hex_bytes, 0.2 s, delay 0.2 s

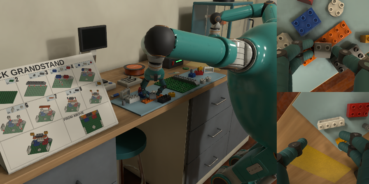R 456 393 1563, 0 100 0, -100 0 -8, 57, tips 0 -38 146, 12 37 146, -12 36 147. L 66 451 1118, -4 95 31, 99 0 12, 34, tips 0 26 145, 12 -25 147, -12 -25 147. Base. Camera 494, 0 37 93, 100 0 0

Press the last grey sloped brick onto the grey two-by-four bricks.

8008008008008008008A98008008008008008008008008007F97FF805800800800CC98007C780080083C801800848801800800800
